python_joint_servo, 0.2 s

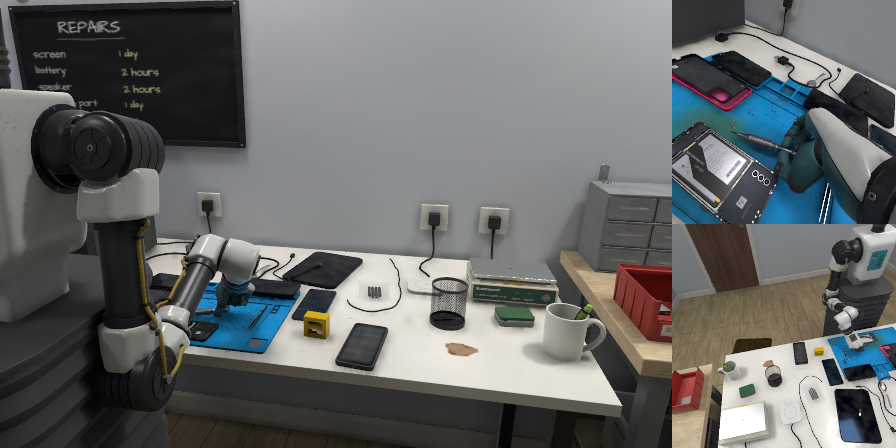R joints -9 3 127 24 -78 2, 371 -149 16, -6 35 -93, 99 15 -1, 0, tips 17 36 106, 19 54 108, 7 44 66, -9 40 59, -21 39 54. Torso joints 308. Camera -560 -607 543, 94 18 -29, 19 -98 1
arm.servo_j([-0.163, 0.046, 2.219, 0.423, -1.367, 0.043])
arm.gripper.move(0.000)
arm.move_thumb(0.017, 0.036, 0.106)
arm.move_index(0.019, 0.054, 0.108)
arm.move_middle(0.007, 0.044, 0.066)
arm.move_ring(-0.009, 0.040, 0.059)
arm.move_little(-0.021, 0.039, 0.054)
torso.move(0.308)

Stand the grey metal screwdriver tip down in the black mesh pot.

arm.servo_j([-0.141, 0.048, 2.269, 0.421, -1.434, 0.073])
arm.move_thumb(0.018, 0.041, 0.103)
arm.move_index(0.020, 0.049, 0.105)
arm.move_middle(0.007, 0.044, 0.064)
arm.move_ring(-0.009, 0.041, 0.057)
arm.move_little(-0.021, 0.040, 0.052)
